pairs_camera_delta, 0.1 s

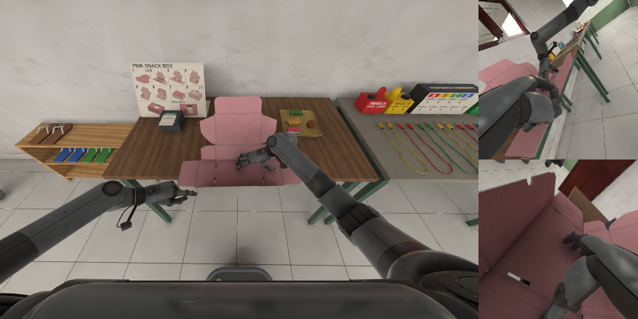R 76 46 790, -1 57 82, -100 -7 4, 96, tips 17 -37 106, 32 130 107, 6 132 107, -20 131 104. L -231 160 641, 34 45 82, -83 55 4, 0, tips 35 -77 95, 30 -110 121, 6 -40 65, -13 -38 59. Base. Head 0 52. Camera 1425, 0 -62 -78

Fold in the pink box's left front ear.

R: position x=+1 y=+10 z=+9 rotation rx=-0.9 ry=+0.1 rz=-0.7 thumb thumb_x=-1 thumb_y=+2 thumb_z=+1 index index_x=+0 index_y=-1 index_z=+1 middle middle_x=+0 middle_y=-7 middle_z=+4 ring ring_x=+0 ring_y=+0 ring_z=+0 | L: position x=+1 y=-2 z=+4 rotation rx=-0.1 ry=+0.0 rz=+0.0 thumb thumb_x=+0 thumb_y=+0 thumb_z=+0 index index_x=+0 index_y=+0 index_z=+0 middle middle_x=+0 middle_y=+0 middle_z=+0 ring ring_x=+0 ring_y=+0 ring_z=+0 | base forward=+0 left=+0 turn_left=+0.0
